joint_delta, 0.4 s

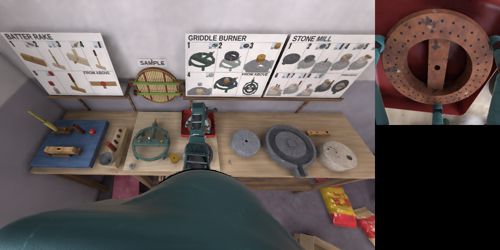R joints -10 34 55 -11 -51 -163, 626 78 853, -1 0 -100, -100 6 1, 148, tips 0 -87 150, 74 42 151, -75 43 150. Torso joints 752. Base. Camera 101 19 1634, 53 14 -84, 26 -97 0

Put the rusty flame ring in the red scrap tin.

R500504470496528507493t500539506i450469503m552467504 B500500500
